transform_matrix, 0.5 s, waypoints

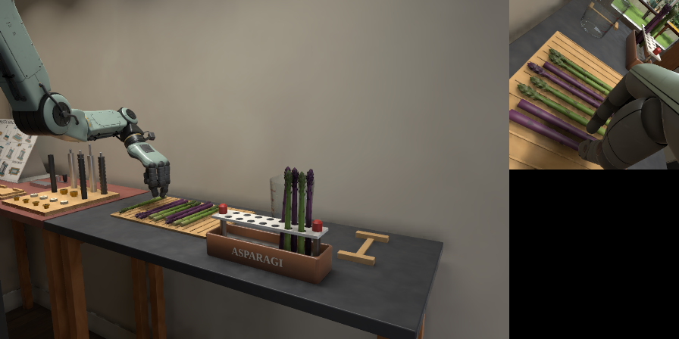R 519 -249 67, -4 -5 -100, -65 -76 6, 3, tips 20 40 149, 21 72 150, 8 52 89, -14 48 80. Base. Camera -639 -500 354, 98 -5 -18, -5 -100 0
matrix: 0.762 -0.647 -0.037 0.519 -0.648 -0.760 -0.047 -0.249 0.003 0.060 -0.998 0.067; gripper: 0.003; thumb: 0.020 0.040 0.149; index: 0.021 0.072 0.150; middle: 0.008 0.052 0.089; ring: -0.014 0.048 0.080
base: 0.000 0.000 0.000

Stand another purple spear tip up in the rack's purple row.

matrix: 0.745 -0.667 -0.016 0.516 -0.667 -0.744 -0.022 -0.244 0.003 0.027 -1.000 0.025; thumb: 0.020 0.039 0.149; middle: 0.008 0.052 0.090
